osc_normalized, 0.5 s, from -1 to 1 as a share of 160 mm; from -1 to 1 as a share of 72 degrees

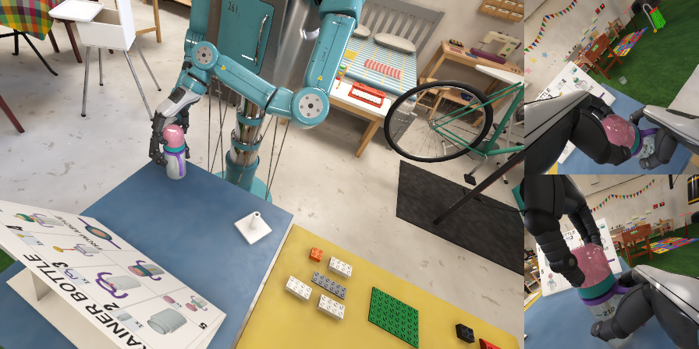R 429 64 69, 20 86 -48, 98 -20 4, 56, tips 16 8 125, 22 78 126, 4 79 125. L 426 64 159, 3 2 -100, -100 -1 -3, 54, tips 16 -11 124, 22 -80 125, 4 -80 125. Base. Camera 742 554 613, -62 -35 -71, -64 75 19

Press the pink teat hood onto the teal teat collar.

[-0.006, -0.032, 0.005, 0.000, 0.000, 0.000, -0.78, -0.006, -0.081, 0.000, -0.005, 0.119, 0.001, 0.000, 0.109, 0.001, 0.007, 0.008, 0.235, 0.000, 0.000, 0.000, -0.69, 0.000, 0.078, 0.000, -0.005, -0.088, 0.001, 0.000, -0.087, 0.000, 0.000, 0.000, 0.000]
